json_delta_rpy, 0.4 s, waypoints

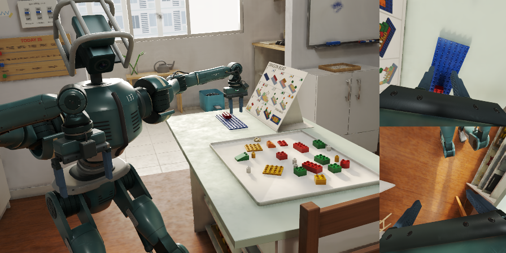R 343 -237 182, 0 0 -100, 0 100 0, 110. L -1 758 74, 1 0 -100, -48 -88 0, 41. Base. Camera 1091 -579 558, -70 65 -31, 69 72 -7

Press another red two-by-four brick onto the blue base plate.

{"right": {"position": {"x": -0.1, "y": 0.1, "z": 0.1}}, "left": {"position": {"x": 137.4, "y": -65.8, "z": 10.0}, "rotation": {"roll": -1.1, "pitch": -1.4, "yaw": 4.5}}, "base": {"forward": -0.1, "left": 0.0, "turn_left": 0.0}}
